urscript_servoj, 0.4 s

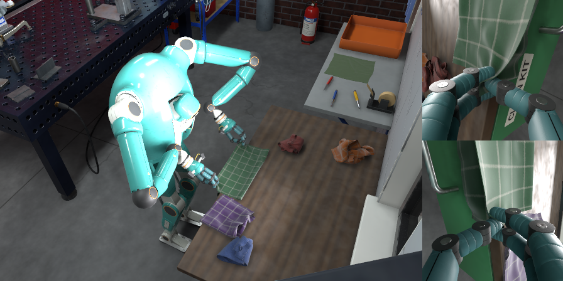R joints 45 50 -93 137 -17 -92 107, 333 -144 800, 77 6 -63, 63 -6 77, 0, tips 0 2 141, 12 5 146, -12 0 144. L joints 76 45 -123 135 -8 -90 139, 352 149 801, 76 -10 -64, -65 -11 -75, 0, tips 0 0 141, 12 -5 146, -12 -1 144. Torso joints 486. Base. Camera 805 -1054 2078, -33 63 -70, 90 42 -4
servoj([0.7899, 0.8755, -1.6310, 2.3854, -0.2937, -1.6019, 1.8721]) # right
rq_move(255) # right
set_thumb([0.000, 0.002, 0.141]) # right
set_index([0.012, 0.005, 0.146]) # right
set_middle([-0.012, 0.000, 0.144]) # right
servoj([1.3310, 0.7917, -2.1549, 2.3608, -0.1345, -1.5726, 2.4324]) # left
rq_move(255) # left
set_thumb([0.000, 0.000, 0.141]) # left
set_index([0.012, -0.005, 0.146]) # left
set_middle([-0.012, -0.001, 0.144]) # left
set_torso([0.486])
set_base([0.000, 0.000, 0.0000])

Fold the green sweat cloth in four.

servoj([0.7958, 0.8827, -1.6225, 2.3967, -0.2823, -1.6041, 1.8668]) # right
rq_move(245) # right
set_thumb([0.000, -0.015, 0.145]) # right
set_index([0.012, 0.013, 0.146]) # right
set_middle([-0.012, 0.013, 0.146]) # right
servoj([1.3410, 0.8039, -2.1499, 2.3716, -0.1274, -1.5682, 2.4267]) # left
rq_move(241) # left
set_thumb([0.000, 0.015, 0.146]) # left
set_index([0.012, -0.013, 0.147]) # left
set_middle([-0.012, -0.014, 0.147]) # left
